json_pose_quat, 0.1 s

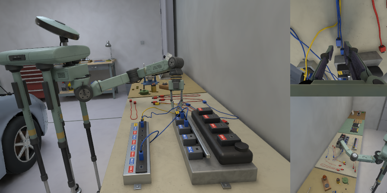R 831 -2 71, 2 -26 -96, 99 10 -1, 31. Base. Camera 976 -1020 447, -29 91 -29, 96 28 -8
{"arm": {"position": [0.831, -0.002, 0.071], "rotation": [0.098, 0.663, 0.737, -0.092], "gripper": 0.031}, "base": [0.000, 0.000, 0.000]}

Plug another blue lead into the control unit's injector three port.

{"arm": {"position": [0.831, -0.002, 0.065], "rotation": [0.103, 0.658, 0.740, -0.094]}}
